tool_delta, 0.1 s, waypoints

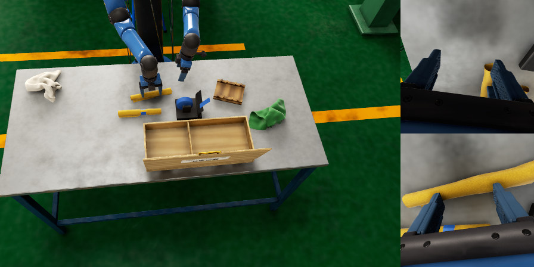R -139 1418 998, 0 100 0, 97 0 23, 78. L 4 1378 1106, -20 98 -2, 11 0 -99, 80. Base. Camera 2312, 7 88 48, 100 -8 0

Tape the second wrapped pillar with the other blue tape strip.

R500500502500500500500 L501502493498498491494 B500499500
